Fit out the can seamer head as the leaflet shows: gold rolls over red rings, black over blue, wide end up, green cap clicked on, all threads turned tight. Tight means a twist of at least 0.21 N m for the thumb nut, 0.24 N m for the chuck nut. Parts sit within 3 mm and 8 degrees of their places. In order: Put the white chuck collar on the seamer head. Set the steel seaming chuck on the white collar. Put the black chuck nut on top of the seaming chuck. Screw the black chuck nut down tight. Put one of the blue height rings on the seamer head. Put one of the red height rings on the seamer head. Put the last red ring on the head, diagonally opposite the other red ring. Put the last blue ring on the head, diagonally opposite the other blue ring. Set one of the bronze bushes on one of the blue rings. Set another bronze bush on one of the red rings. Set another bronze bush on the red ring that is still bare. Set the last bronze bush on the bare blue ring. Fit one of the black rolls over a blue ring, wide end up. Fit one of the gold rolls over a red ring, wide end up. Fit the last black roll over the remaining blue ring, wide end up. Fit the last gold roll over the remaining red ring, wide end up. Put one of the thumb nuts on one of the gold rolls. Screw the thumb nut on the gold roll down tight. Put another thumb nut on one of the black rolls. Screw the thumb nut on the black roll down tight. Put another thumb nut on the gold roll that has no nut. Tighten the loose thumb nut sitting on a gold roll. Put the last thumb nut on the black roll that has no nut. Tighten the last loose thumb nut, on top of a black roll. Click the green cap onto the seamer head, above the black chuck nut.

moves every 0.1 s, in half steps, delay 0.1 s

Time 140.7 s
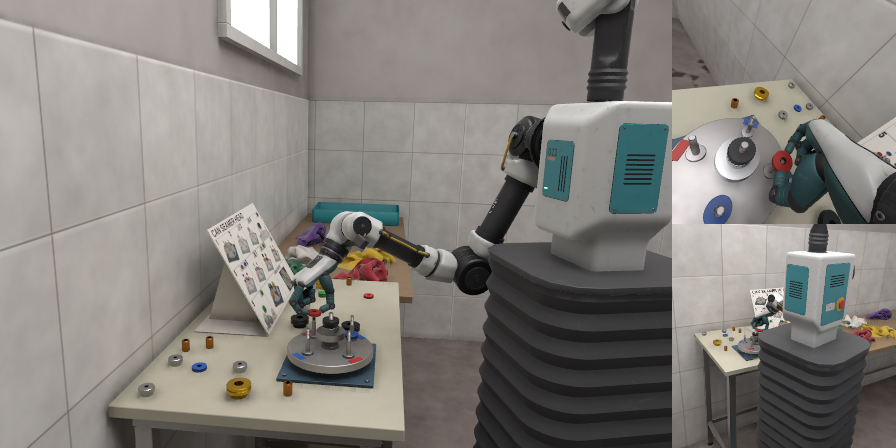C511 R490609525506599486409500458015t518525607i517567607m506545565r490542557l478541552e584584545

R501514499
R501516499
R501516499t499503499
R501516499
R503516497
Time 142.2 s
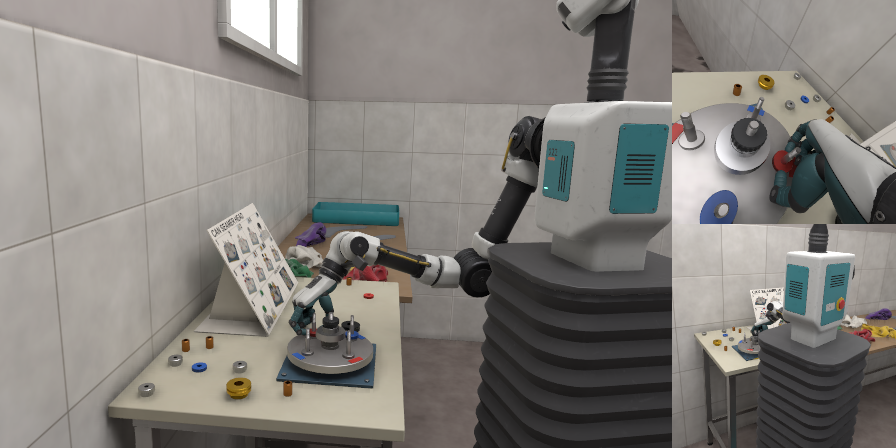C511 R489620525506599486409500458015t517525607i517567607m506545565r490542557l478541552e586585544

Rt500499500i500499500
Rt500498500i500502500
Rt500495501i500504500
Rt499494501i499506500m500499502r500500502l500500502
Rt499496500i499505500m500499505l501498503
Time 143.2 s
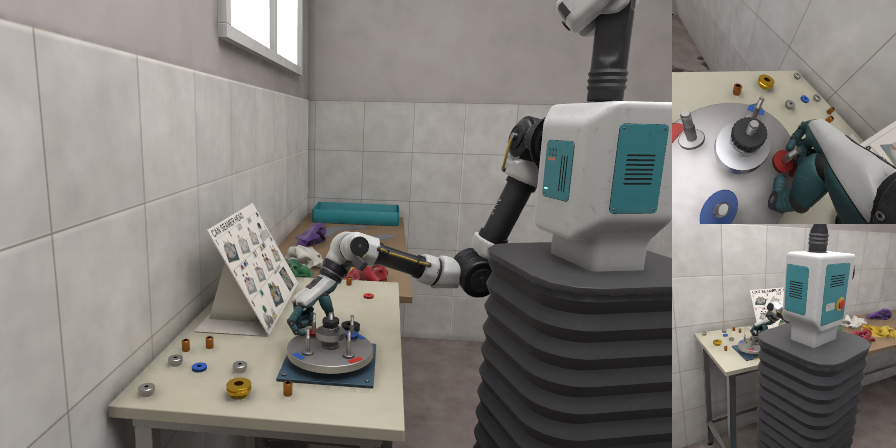C511 R489620526506599486409500458025t516519607i516574608m506543573r490541564l479538557e586585544

R501480499m500500501
R501464499r500500502l500500501
R500446497l500500501
R501438499t500499500i500502500l500500501
R504440504500498500500
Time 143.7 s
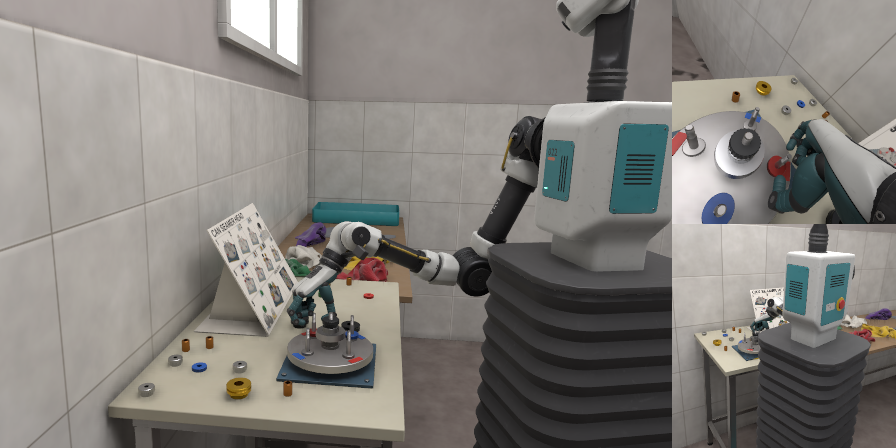C511 R489611525506599486409500458025t516519607i516575608m506543574r490541566l479539559e584584545

R510452520500496500500t500499500i500501500
R518470545500492500500
R528488571500488500500
R537498593499486499500
R540502603499484499500
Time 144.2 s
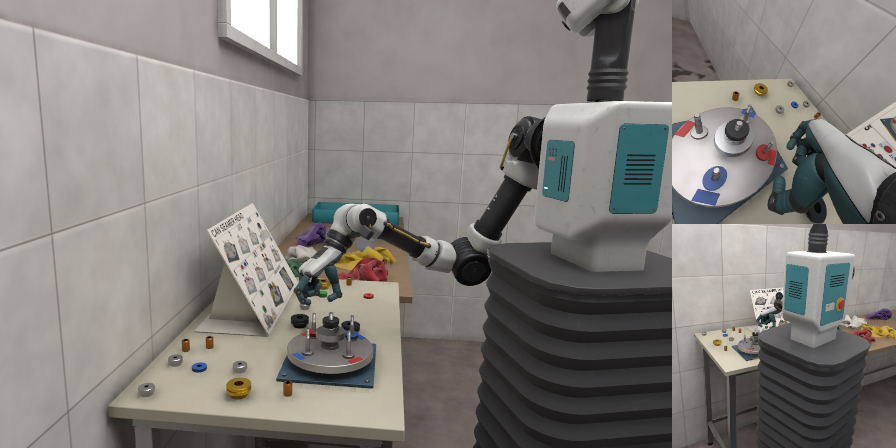C511 R493605536507599487412499452026t516518607i516576608m506543574r490541566l478539559e585582558

R543506606500484500500
R542506605500482500500
R542508602500482500500
R542508605499484499500
R541508607499484499500
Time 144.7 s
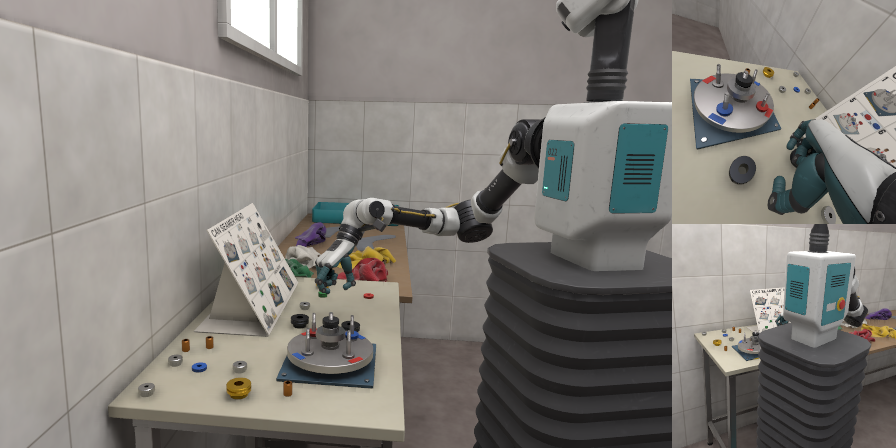C511 R504607564509599488421500439026t516518607i516576608m506543574r490541566l478539559e596563594

R540506606500484500500
R539506604500484500500
R539506604500484500500
R540504606500484500500
R542506605499482499500
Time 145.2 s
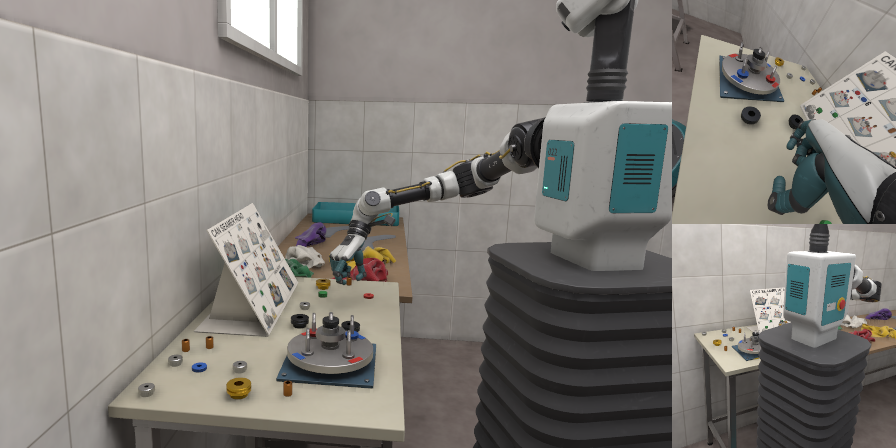C511 R514610592511599489430500429026t516518607i516576608m506543574r490541566l478539559e599536612

R542508605499482499500
R539512602500482500500
R538516597500484500500
R532520576500488500500
R524522548501492499500
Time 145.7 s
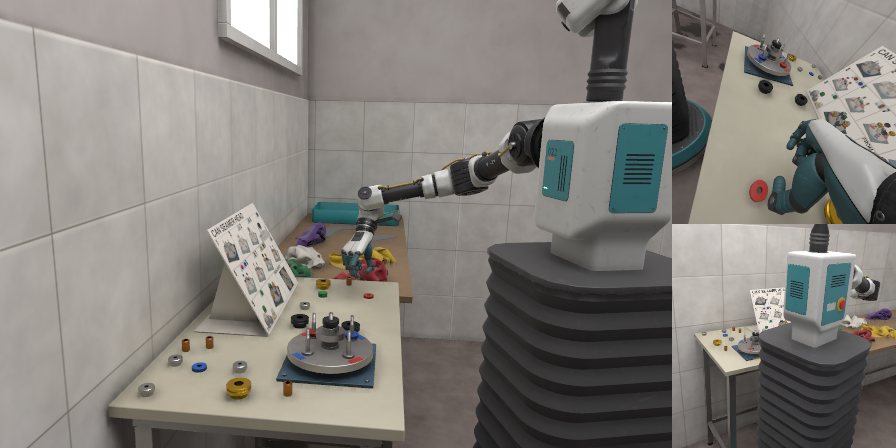C511 R524613619512599490441499420026t516518607i516576608m506543574r490541566l478539559e596535611

R513520521501494499500
R507514505
hold
hold
R500496497
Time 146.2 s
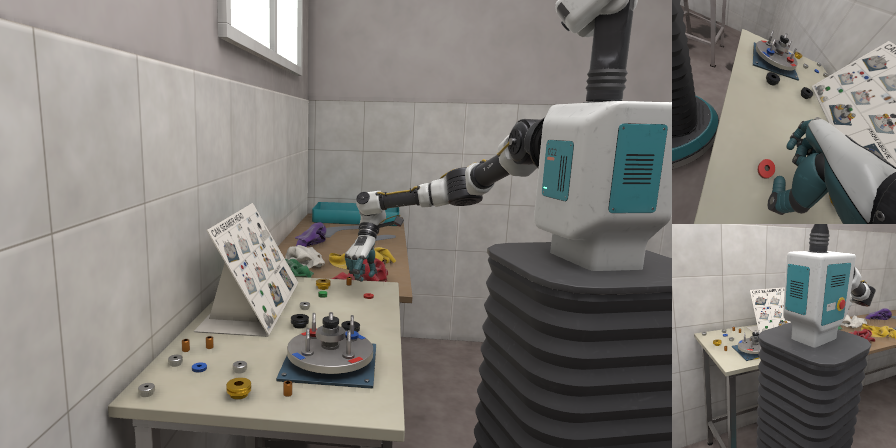C511 R526618623513599491443499418026t516518607i516576608m506543574r490541566l478539559e592541608

hold
hold
hold
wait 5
R503494495
hold
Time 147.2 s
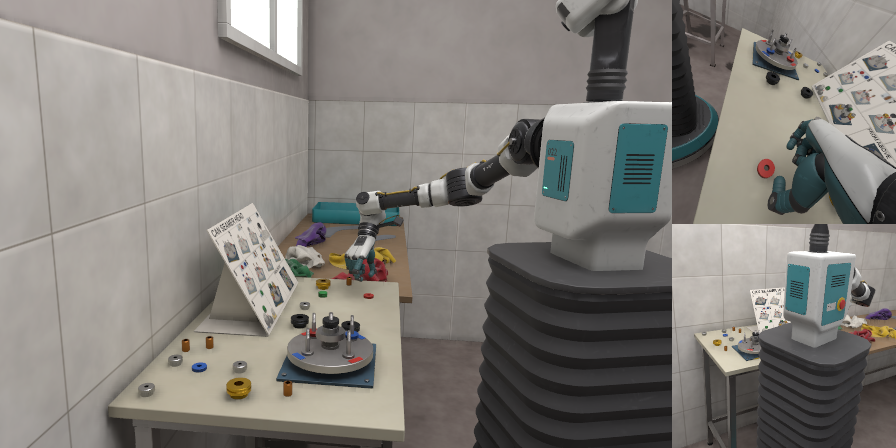C511 R526618623513599491443500418026t516518607i516576608m506543574r490541566l478539559e592541608

hold
hold
R504506496
R509516495501500499500
R510530494
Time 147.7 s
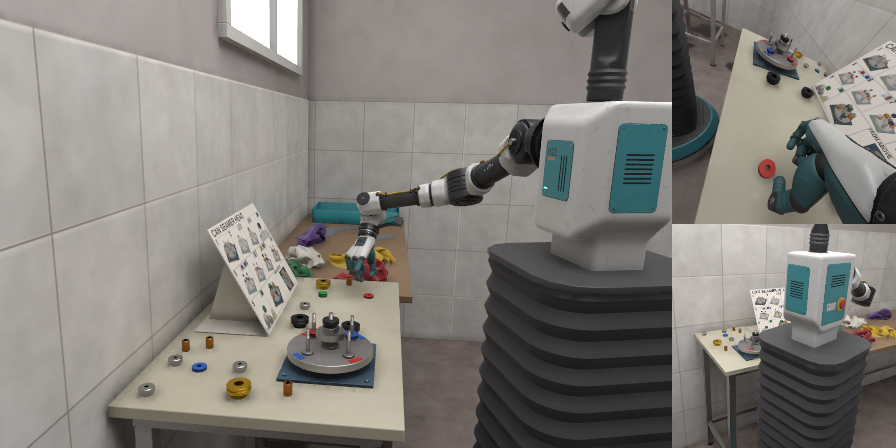C511 R527619623513599491443500418026t516518607i516576608m506543574r490541566l478539559e593542607

R510536491
R508540491
R506538492
R505528493
R506520495t501506500i501494500
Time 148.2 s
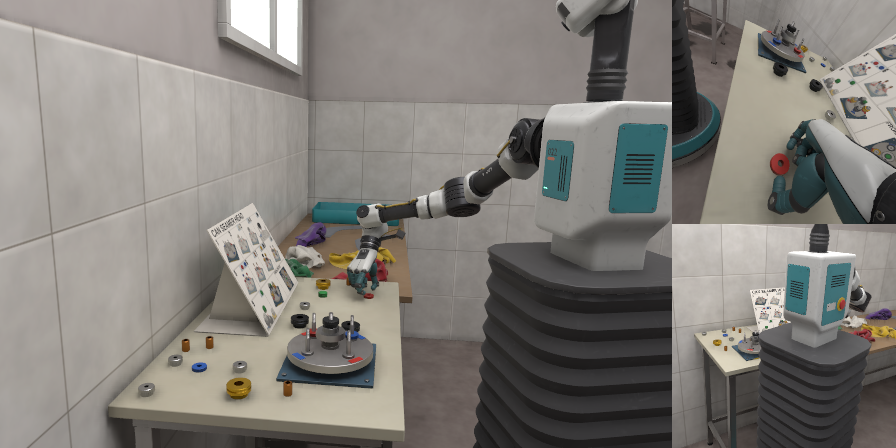C511 R528629622513599491443500418026t516518607i516576608m506543574r490541566l478539559e590549603

R504512496i500498500
R503506495t500503499i500497499m500500498r500500498l500501499
Rt500507500i500495500m499500500r500499500l501500500
Ri500495500m500500501
Rt500504501i500496501m500500501r500500501
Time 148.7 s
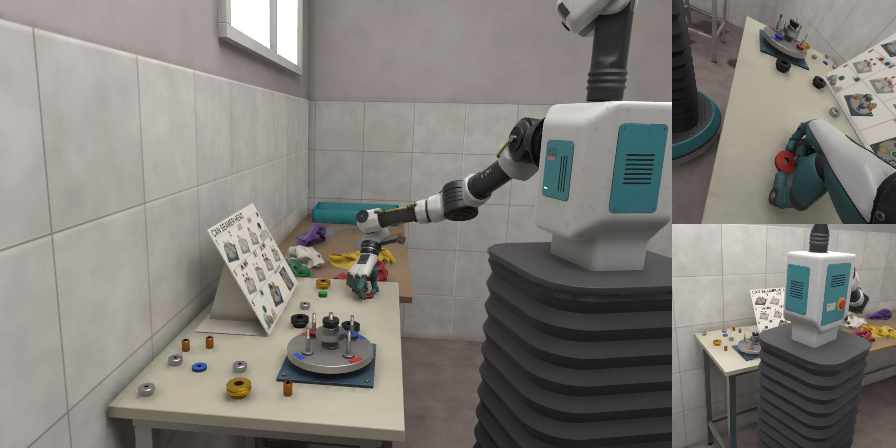C511 R529632622513599491443500418016t517525606i517570607m506543574r490540566l479539559e589550602

Rt500497500i500499500
R502498496t500499499i501497498m500500498r500501498l500501499
Rt500500499i501497498m500500497r500500497l500500497
Rt500503499i501496499m500500497
Rm500500497r500500497l501500497
Rm500500497r500500497
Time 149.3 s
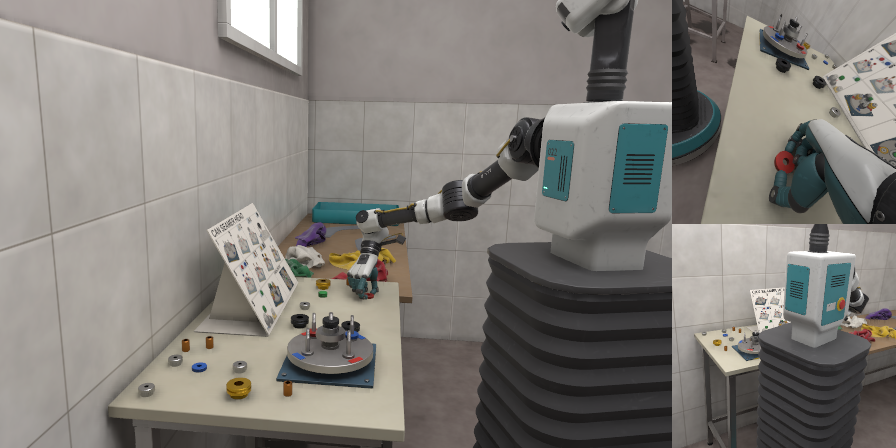C511 R528632622513599491443501418015t517525606i518568607m506544572r490540564l479539557e588550601

R503490497i500496499m500500497l501501498
R503480497t500503500m500500497r500500497l500500498
R499454496m500500497l500500498
R495424491500496500500
R487404482500488500500t500503499m500501498r500501498l500501499
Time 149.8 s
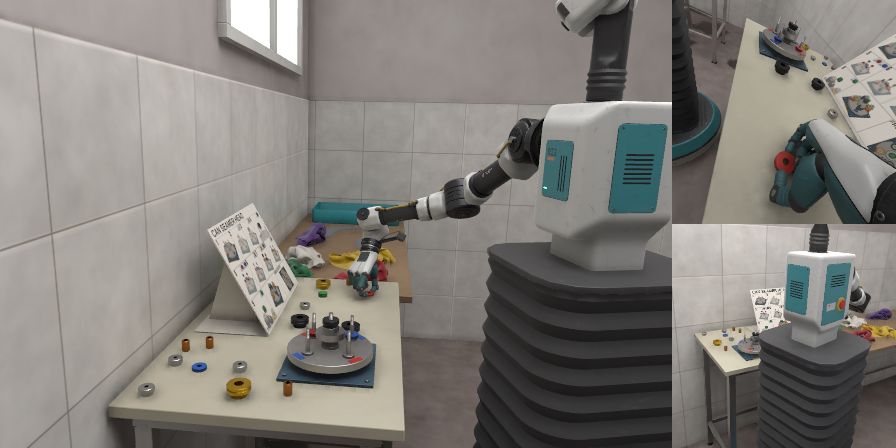C511 R528628622513599491443501418015t517526606i517568608m506544567r490540560l479540554e591548604

R474398470500478500500
R465404454499466501500
R463412437499454501500m500500499r500501499l500501499
R472426420500446500500
R489438406501442499500
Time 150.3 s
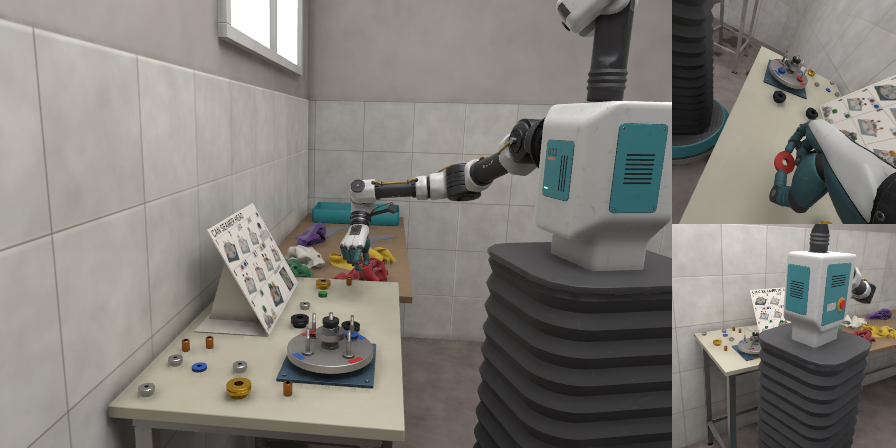C511 R521603612514599495469500405015t517526606i517568607m506545565r490541558l478541552e589539608

R512454404500446500500
R533468410500456500500
R540484427499468499500
R536498453499482499500
R521506476
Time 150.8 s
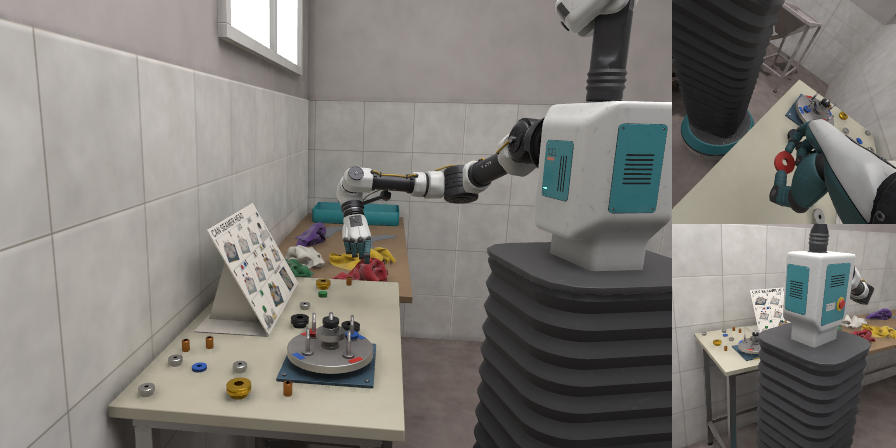C511 R524595592515599502506501400015t517526606i517568608m506544564r490542557l478541552e590540608

R512508489
hold
hold
R500498497
hold
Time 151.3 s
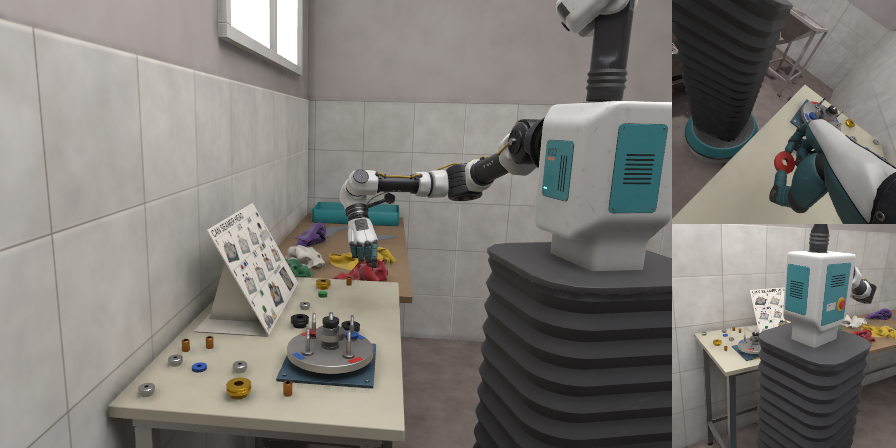C511 R527597589515599502508500400015t517526606i517568608m506544564r490542557l478541552e592538609

hold
hold
hold
R501498499
R500498500
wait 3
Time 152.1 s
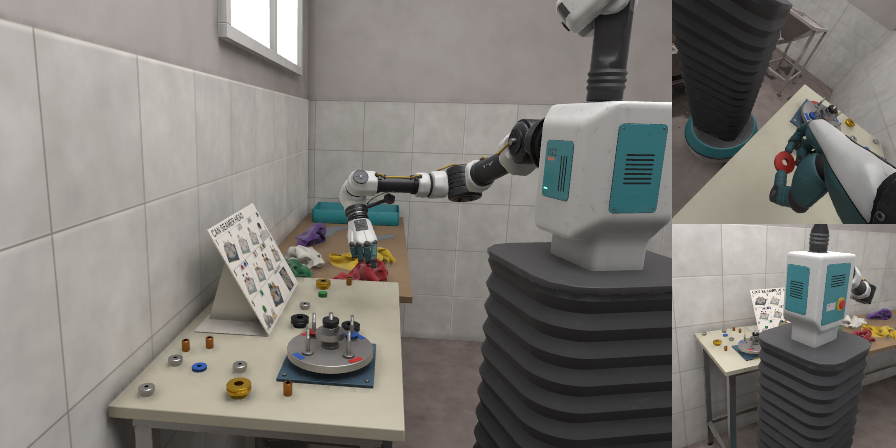C511 R527597589516599502508500400015t517526606i517568608m506544564r490542557l478541552e592539609

B500499502
B498497507
B496495514
B494492523
B492489531
B490486538
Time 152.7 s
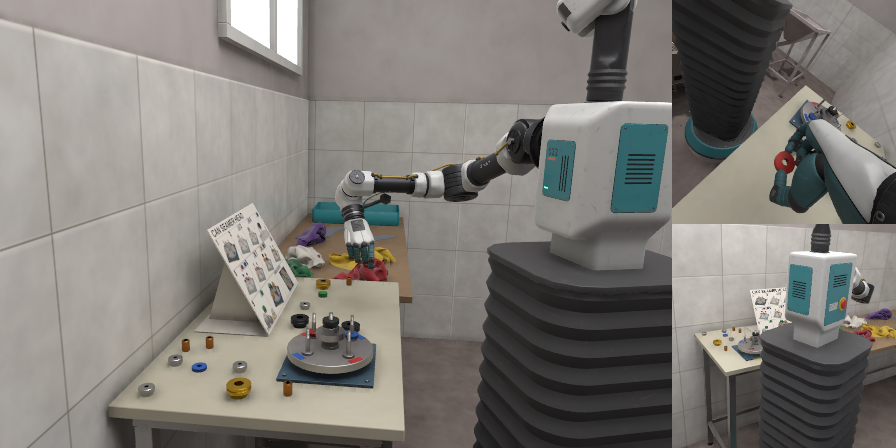C511 R523597587515599502513500401015t517526606i517568608m506544564r490542557l478541552e586539610

B489484544
B487482551
B485479558
B484477563
B484475568
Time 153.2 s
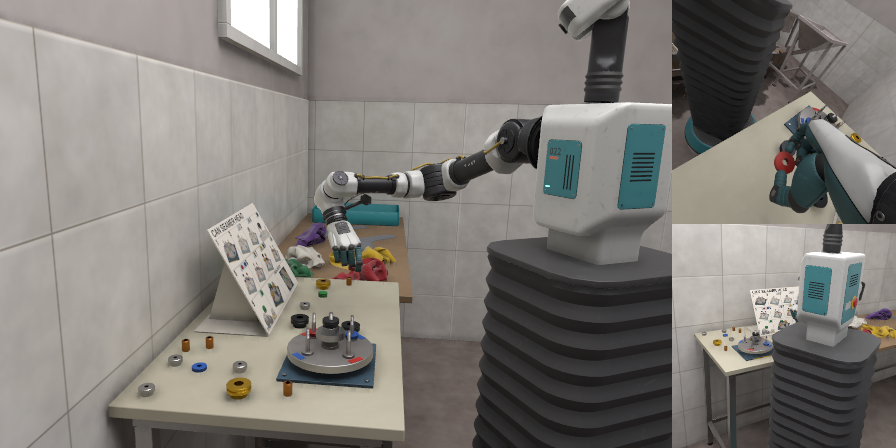C511 R513597579515599505530500404015t517526606i517568608m506544564r490542557l478541552e573539612

B483473572
B481472576
B480470580
B480470581
B481470582
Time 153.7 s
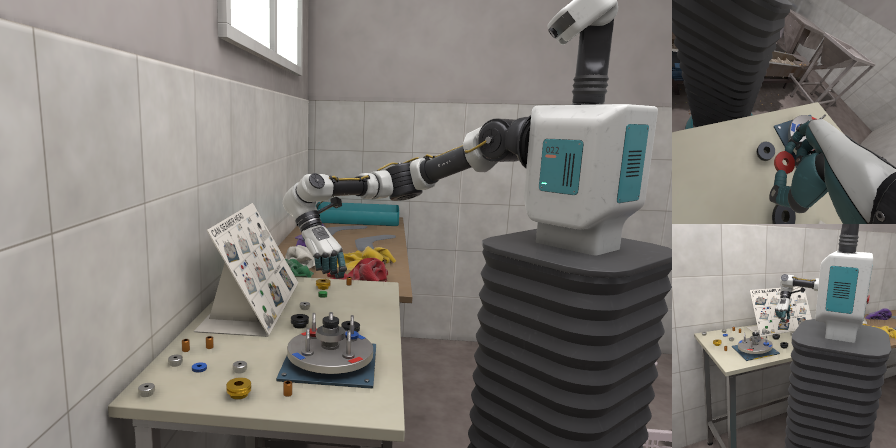C511 R498597561513599509557500418015t517526606i517568608m506544564r490542557l478541552e542539609

B480469584
B480468584
B480469583
B481470580
B481471579
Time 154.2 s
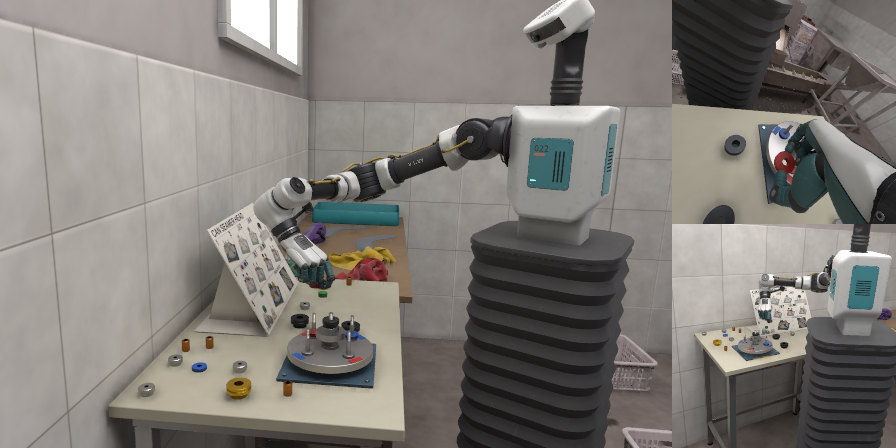C511 R489597540510599512578500437015t517526606i517568608m506544564r490542557l478541552e520539600

B481472576
B482474571
B484475568
B485477562
B486479557
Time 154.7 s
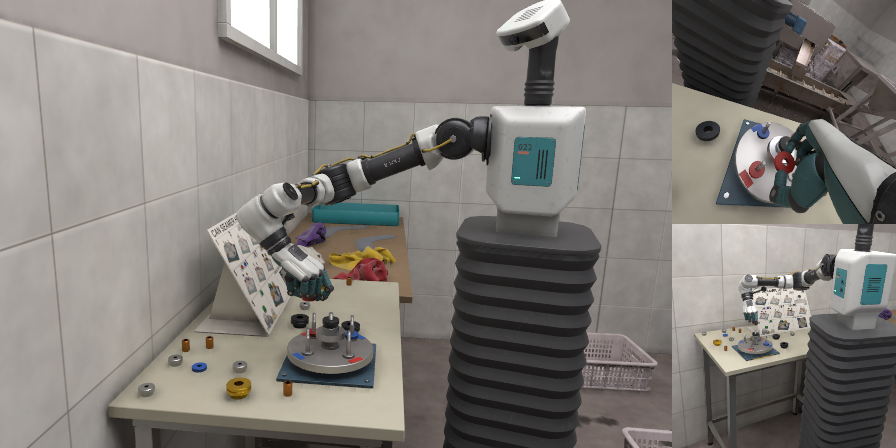C511 R487597518506599514592500461015t517526606i517568608m506544564r490542557l478541552e500539585

B487482550
B489484544
B491487536
B493490529
B494492522
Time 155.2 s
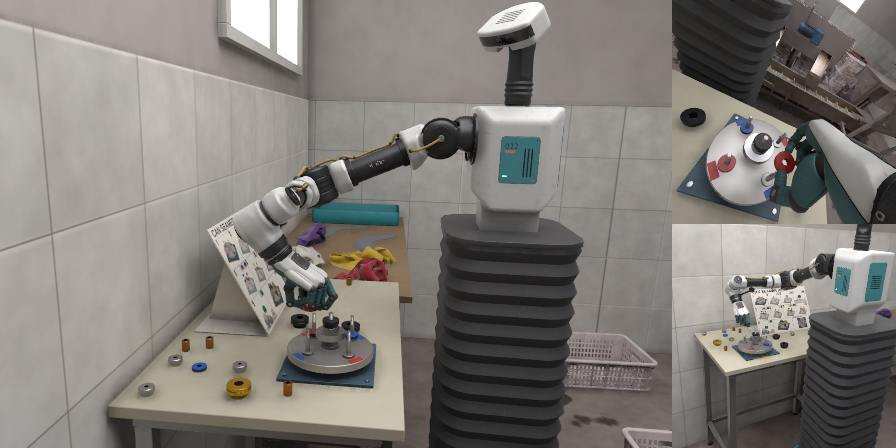C511 R489597504503599515598500478015t517526606i517568608m506544564r490542557l478541552e489539572

B496495514
hold
hold
hold
hold
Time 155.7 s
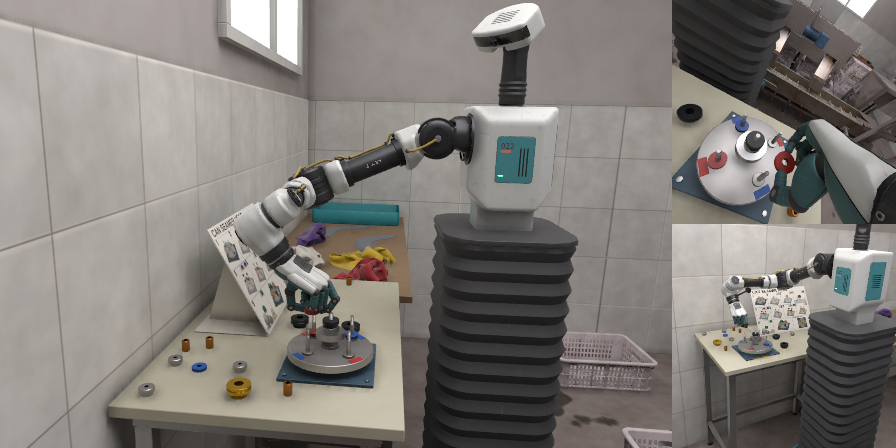C511 R490597500502599515599500483015t517526606i517568608m506544564r490542557l478541552e487539568

hold
E499502
E496516
E489541
E484563
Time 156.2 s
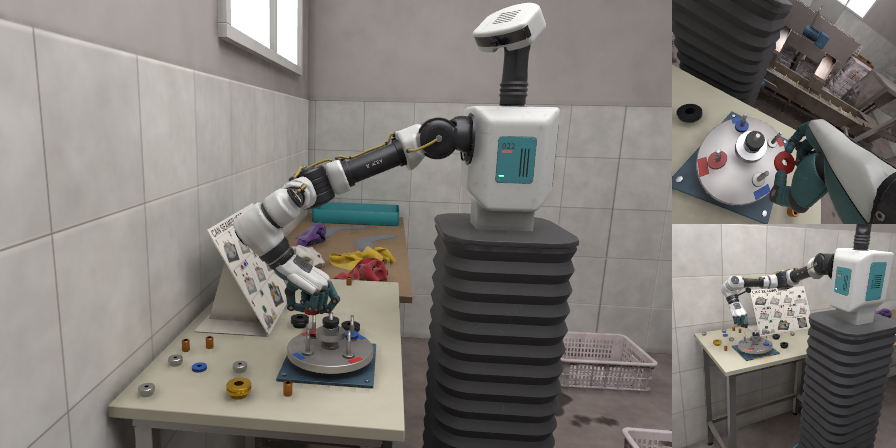C511 R489597500502599515599500483015t517526606i517568608m506544564r490542557l478541552e487539568

E483568
E487550
hold
hold
hold
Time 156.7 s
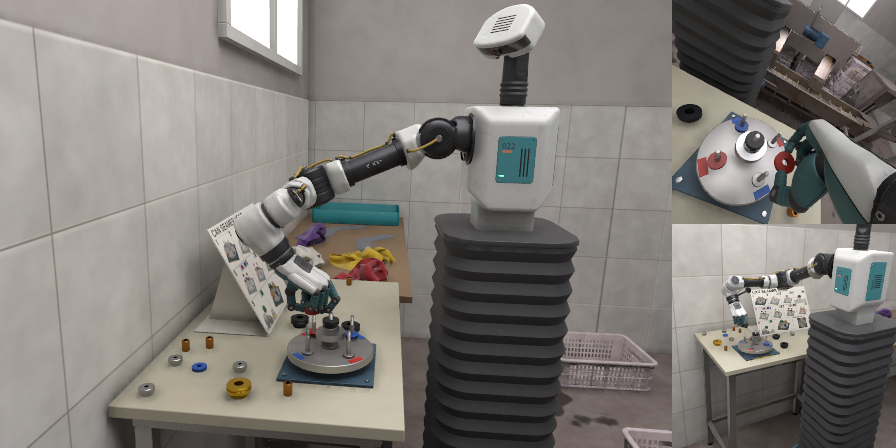C511 R490597500502599515599500483015t517526606i517568608m506544564r490542557l478541552e487539568

hold
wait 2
R506490501
R513486501500498500500
R533492503500492500500
R556504502500486500500
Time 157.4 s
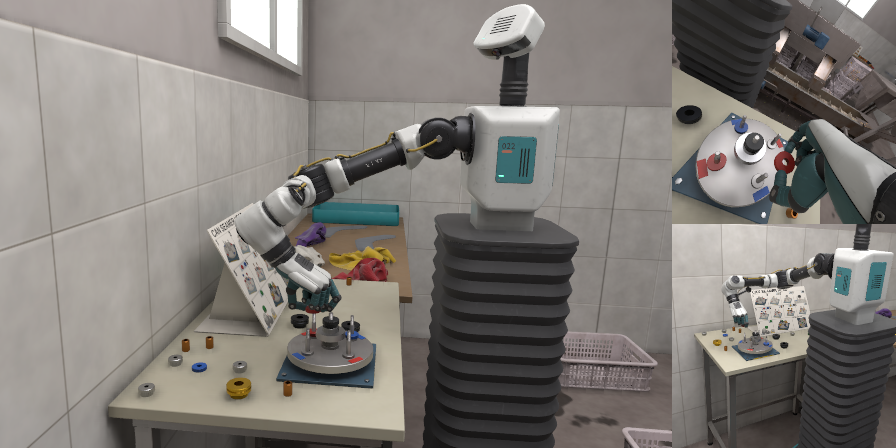C511 R491596500502599515599500484015t517526606i517568608m506544564r490542557l478541552e487538569

R578516500500480500500
R584522501500480500500
R566524501500484500500
R541522500500490500500
R519516499
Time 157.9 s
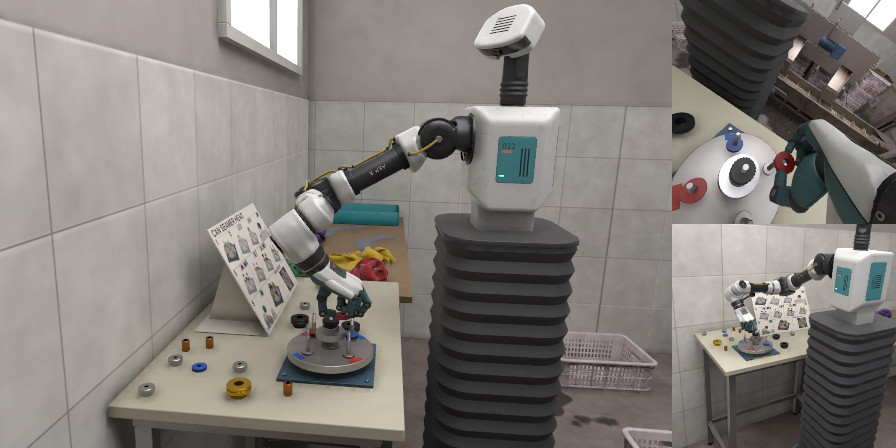C511 R508601501500599516600500499015t517526606i517568608m506544564r490542557l478541552e493550568

R507512499
hold
R502500501
hold
hold
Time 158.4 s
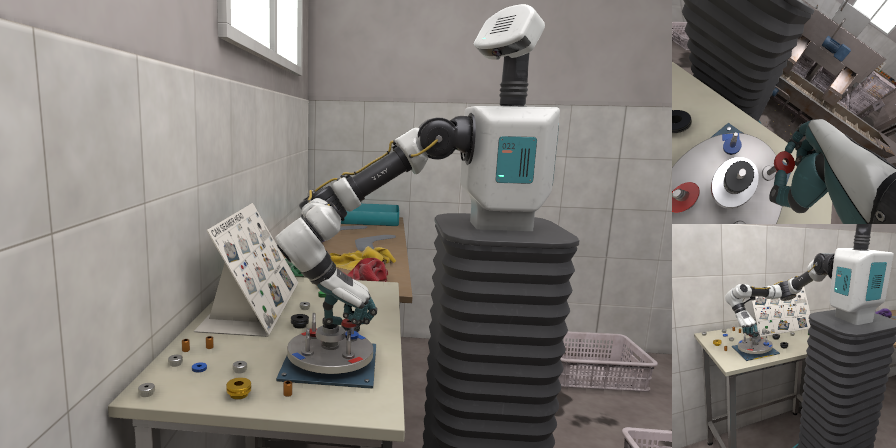C511 R509604501500599515600500500015t517526606i517568608m506544564r490542557l478541552e494552568

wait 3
R503502499
R503508499
R503510499
R503510499
R503510499
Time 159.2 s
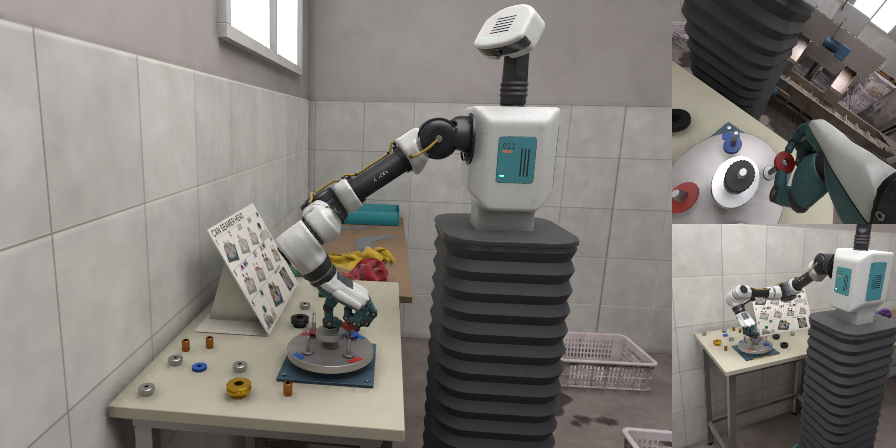C511 R509605501500599516600500500015t517526606i517568608m506544564r490542557l478541552e495554568

R503512499
R502514501
R502516501
R502516501
R503516499
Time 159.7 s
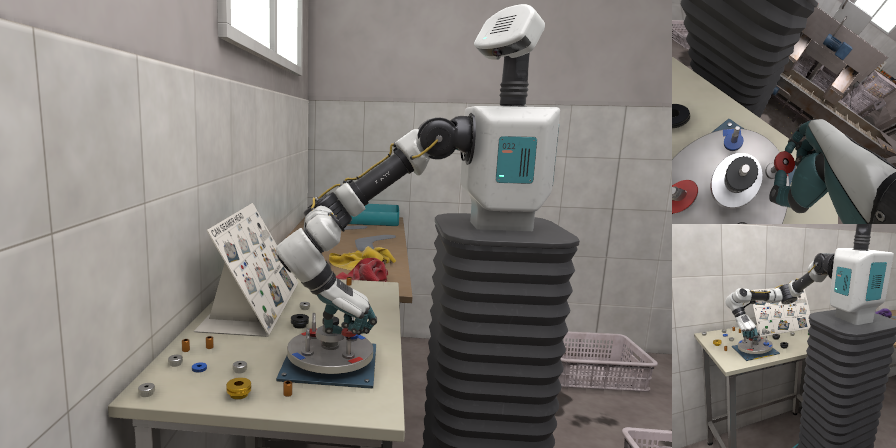C511 R509609501500599516600500500015t517526606i517568608m506544564r490542557l478541552e497557567

R503516499
R503516499
R503514499
R503514499
R502516501
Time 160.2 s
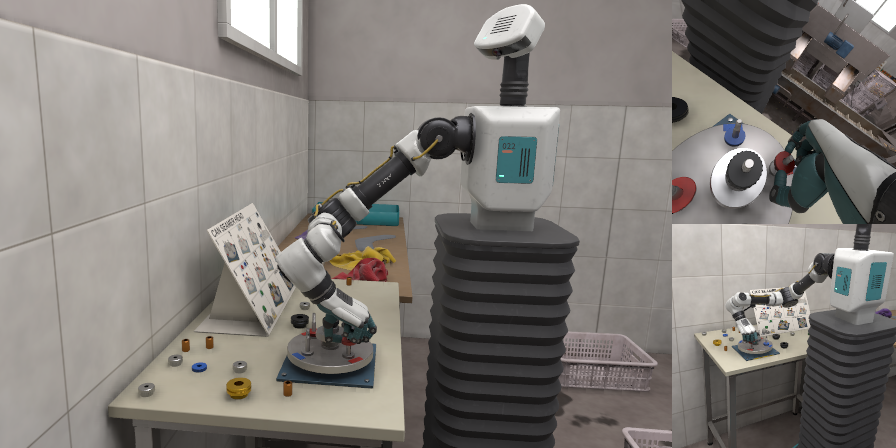C511 R509614500500599516600500500015t517526606i517568608m506544564r490542557l478541552e500561566

R502516501
R503516499
R501514498
R502512501
R502506501
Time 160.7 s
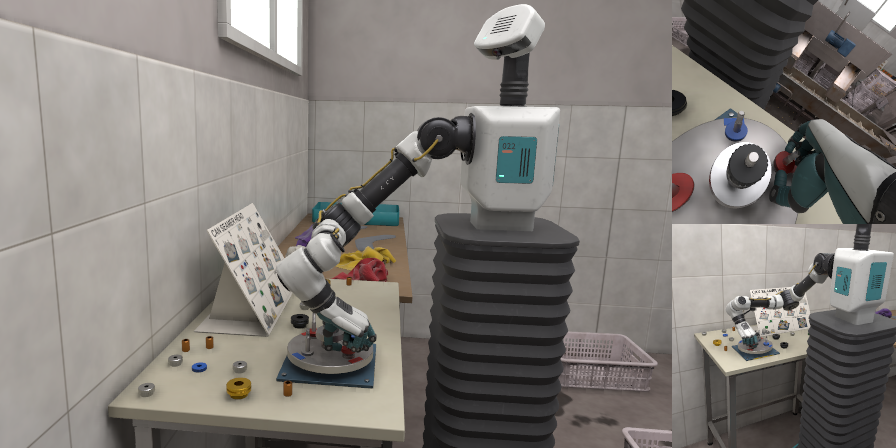C511 R509619500500599516600500500015t517526606i517568608m506544564r490542557l478541552e503564566

R502502501
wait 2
Rt500502499i500498499
Rt500500501i500499500
Rt500498500i500502500
Rt499495501i499504500
Rt499494500i499506500m500499502r500500502l500500502
Rm500499506r500498503l501498503
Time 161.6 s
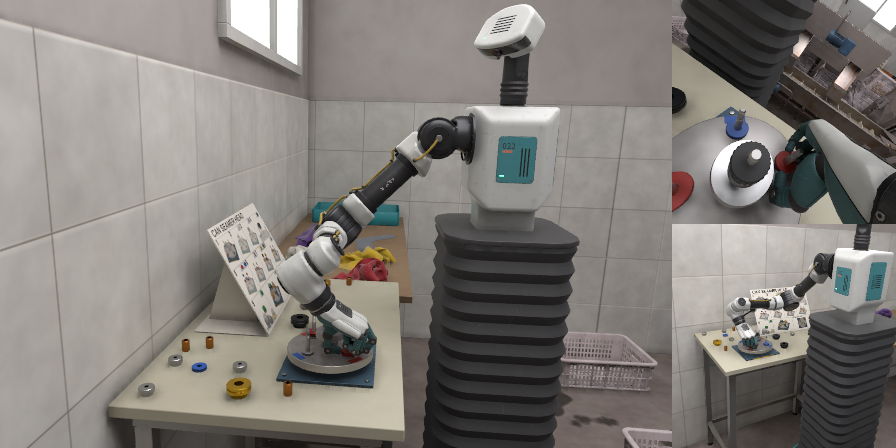C511 R509620501500599516600500500019t517523607i517570608m506544564r490542557l478541552e504564566

Rt500498499i500502500m500500506r500499506l501497503
R503496499m500500506l501498503
Rm500500504r500500504l500499503
Rm500500503
R503490499m500500502r500500502l500500502
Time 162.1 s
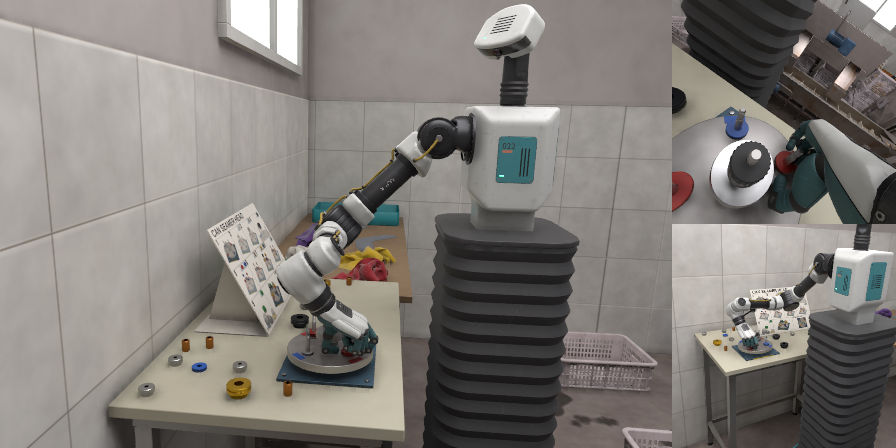C511 R509620501500599516600500500024t517519606i517574608m506543573r490540564l479538557e504564565

R502480501
R502464501l500500501
R502446501l500501501
R501438498t500499501i500502500
R499440493
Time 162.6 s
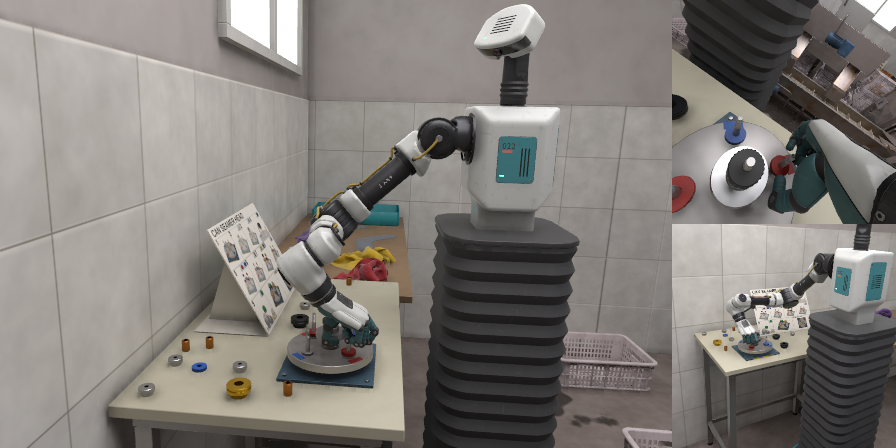C511 R509612501500599515600501500024t517519606i517574608m506543574r490540566l478539559e498558567

R491452475t500499500
R479466447500504500500
R465478420501510498500
R453482405500520500500
R442484403502532501500
